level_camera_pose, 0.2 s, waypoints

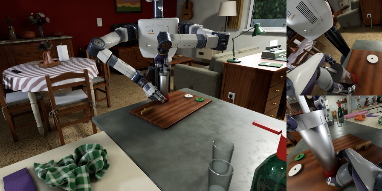R 109 484 1147, 74 67 5, 7 0 -100, 57, tips 15 10 124, 24 82 125, 6 82 125, -10 43 56, -22 41 51. L 115 314 1147, 1 100 0, 8 0 -100, 72, tips 15 -3 125, 24 -91 126, 6 -90 125, -10 -40 59, -21 -40 53. Base. Camera 519, -1 37 93, 100 4 0
R527621537574567505507500400057t500500500i500500500m500500500r500500500l500500500 L529578537501600500508500400072t500500500i500500500m500500500r500500500l500500500 B500500500

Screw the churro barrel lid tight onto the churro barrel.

R527621537574567505507500400042t502544488i498477495m500480495l501500501 L529579537500600501549500413072i500501500r500499505l500500503
